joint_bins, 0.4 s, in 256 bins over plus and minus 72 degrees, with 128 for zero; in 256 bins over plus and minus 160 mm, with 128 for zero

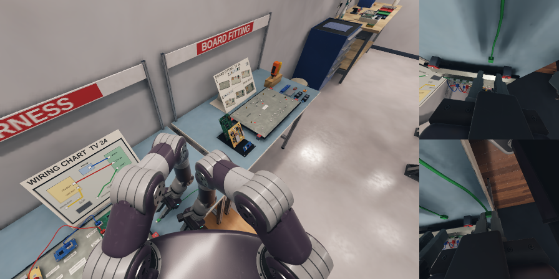R joints -39 51 52 77 87 41 1, 201 115 48, -44 49 -75, -75 -67 0, 12. L joints -15 58 38 81 -35 48 -2, 291 228 64, -45 56 -70, -78 -63 0, 27. Torso joints 883. Base. Camera 20 0 906, 65 -1 -76, -1 -100 0

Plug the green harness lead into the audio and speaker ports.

128 128 128 128 128 128 128 1 134 138 129 121 127 124 130 74 128 128 128 128
